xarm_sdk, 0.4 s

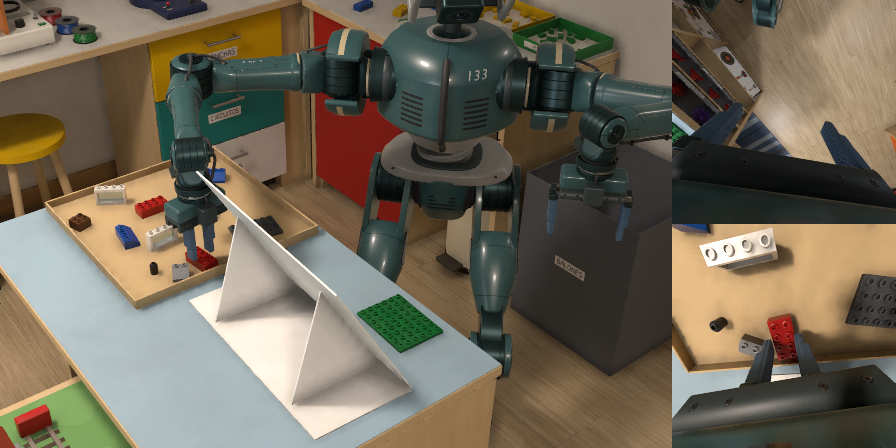R 452 -428 41, -1 1 -100, -82 57 1, 29. L 393 282 132, 0 0 -100, 0 100 0, 110. Base. Camera 1854 100 1079, -82 -15 -55, -18 98 0
right.set_servo_cartesian([451.7, -427.6, 40.8, 179.6, 0.1, -125.1])
right.set_gripper_position(228)
left.set_servo_cartesian([393.3, 282.0, 131.8, 180.0, 0.0, -179.9])
left.set_gripper_position(850)
base.move(0.0, 0.0, 0.0)

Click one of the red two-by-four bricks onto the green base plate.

right.set_servo_cartesian([451.6, -427.7, 36.6, 179.6, 0.1, -125.3])
left.set_servo_cartesian([393.2, 282.1, 131.8, 180.0, 0.0, -179.9])
base.move(-0.2, -0.1, 0.0)
